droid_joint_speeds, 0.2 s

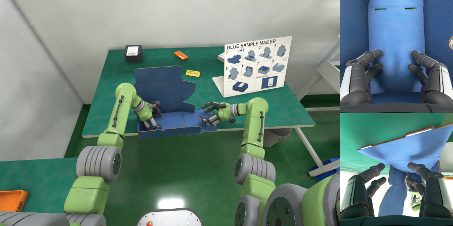R joints 25 8 41 43 91 -112 -148, 596 -215 43, 33 74 -59, -93 36 -7, 49, tips 19 -33 147, 18 32 147, -18 33 147, -18 -33 146. L joints -5 6 66 19 61 -107 38, 573 37 27, 0 -46 -89, -100 0 0, 64, tips 18 40 147, 18 -41 147, -18 -41 147, -18 37 146. Torso joints 683. Base. Camera 105 -6 722, 60 -3 -80, -5 -100 0

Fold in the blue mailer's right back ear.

[0.00, -0.03, 0.02, 0.02, 0.01, -0.01, 0.01, 0.61, 0.000, 0.000, 0.000, 0.000, 0.000, 0.000, 0.000, 0.000, 0.000, 0.000, 0.000, 0.000, 0.01, -0.10, 0.15, 0.03, 0.08, -0.10, -0.01, 0.49, 0.000, 0.000, 0.000, 0.000, 0.000, 0.000, 0.000, 0.005, -0.001, 0.000, 0.005, 0.000, 0.001, 0.000, 0.000, 0.00]
